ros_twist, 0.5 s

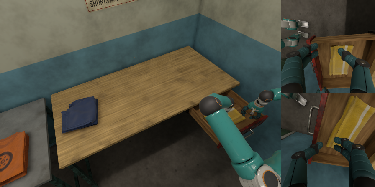R 485 -147 859, 9 0 -100, 80 59 7, 28, tips 0 -22 146, 12 22 147, -12 22 146. L 468 106 875, 1 -1 -100, 99 14 1, 51, tips 0 35 146, 12 -33 147, -12 -33 146. Base. Camera -35 658 1871, 68 -6 -73, -18 -98 -8

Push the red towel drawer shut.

right_twist: {linear: {x: -0.055, y: 0.002, z: -0.003}, angular: {x: -0.02, y: -0.12, z: 0.61}}
right_gripper: {position: 0.010}
right_thumb: {thumb_x: 0.000, thumb_y: 0.015, thumb_z: 0.000}
right_index: {index_x: 0.000, index_y: -0.014, index_z: 0.000}
right_middle: {middle_x: 0.000, middle_y: -0.014, middle_z: 0.000}
left_twist: {linear: {x: -0.016, y: 0.047, z: 0.013}, angular: {x: 0.01, y: 0.01, z: -0.07}}
left_gripper: {position: 0.051}
left_thumb: {thumb_x: 0.000, thumb_y: 0.000, thumb_z: 0.000}
left_index: {index_x: 0.000, index_y: 0.000, index_z: 0.000}
left_middle: {middle_x: 0.000, middle_y: 0.000, middle_z: 0.000}
cmd_vel: {linear: {x: 0.000, y: 0.000}, angular: {z: 0.000}}
